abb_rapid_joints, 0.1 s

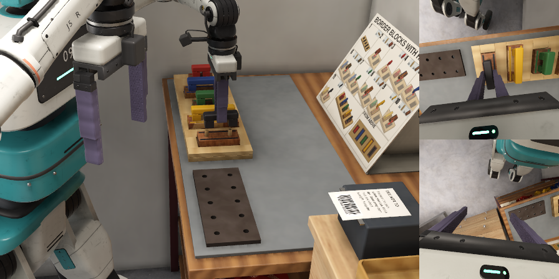R joints 110 40 -67 112 121 -116 82, 334 -164 1154, 0 0 -100, 0 100 0, 128. L joints 94 89 -92 132 -89 91 -107, 313 361 929, 1 0 -100, -51 86 -1, 23. Torso joints 355. Base. Camera 735 -833 1591, -31 81 -50, 93 36 2
T_ROB_R: MoveAbsJ [110.1,39.9,-66.8,111.7,120.6,-115.6,82.3], vmax, fine, tool0;
T_ROB_R: g_MoveTo 128.0;
T_ROB_L: MoveAbsJ [93.7,88.9,-92.1,131.6,-89.3,90.5,-107.0], vmax, fine, tool0;
T_ROB_L: g_MoveTo 23.1;
Set_torso [355.4];
Set_base [0.0,0.0,0.0];

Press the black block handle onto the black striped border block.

T_ROB_R: MoveAbsJ [110.2,39.9,-66.8,111.8,120.6,-115.6,82.3], vmax, fine, tool0;
T_ROB_L: MoveAbsJ [93.1,89.6,-92.4,132.3,-89.5,90.2,-108.7], vmax, fine, tool0;
T_ROB_L: g_MoveTo 13.7;
